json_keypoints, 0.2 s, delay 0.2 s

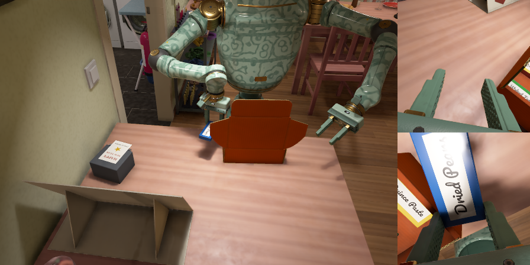R 436 -261 118, 1 0 -100, -50 -87 0, 49. L 626 110 173, 40 -77 -51, -89 -46 0, 46. Base. Camera 1371 -395 826, -78 6 -63, 8 100 -1
{"right": {"points": [435.2, -260.5, 238.3, 453.2, -230.8, 118.4, 418.8, -290.3, 118.2]}, "left": {"points": [578.3, 201.9, 234.1, 596.3, 94.8, 173.2, 655.4, 125.2, 173.5]}, "base": [0.0, 0.0, 0.000]}

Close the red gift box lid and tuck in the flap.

{"right": {"points": [432.1, -156.8, 239.5, 441.3, -125.0, 119.5, 424.3, -188.8, 119.4]}, "left": {"points": [578.2, 201.9, 234.1, 596.2, 94.8, 173.2, 655.3, 125.1, 173.5]}}
